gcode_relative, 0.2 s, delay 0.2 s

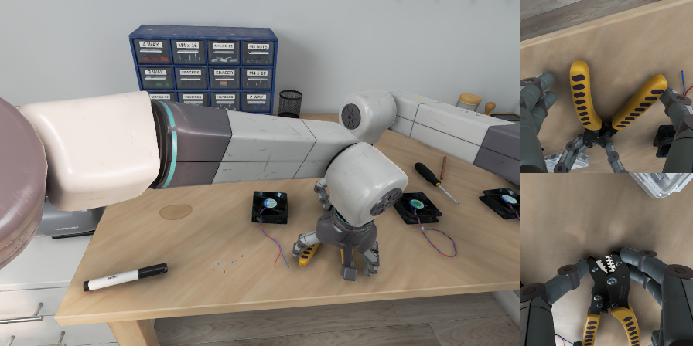R 774 -263 18, 0 0 -100, -45 -89 0, 38, tips 0 -28 145, 12 23 146, -12 32 147. L 634 -205 21, 23 -9 -97, 30 96 -2, 117, tips 0 69 145, 12 -65 147, -12 -65 147. Camera 313 -13 465, 80 -11 -59, -10 -99 4

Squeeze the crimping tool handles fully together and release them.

T1 G91 G1 X0.0 Y0.0 Z0.0 A0.0 B0.0 C0.0 S22.8
T2 G91 G1 X0.0 Y0.0 Z0.0 A0.0 B0.0 C0.0 S108.8
T2 M100 (thumb) 0.0 2.6 0.1
T2 M100 (index) 0.0 7.5 -0.1
T2 M100 (middle) 0.0 8.3 0.5
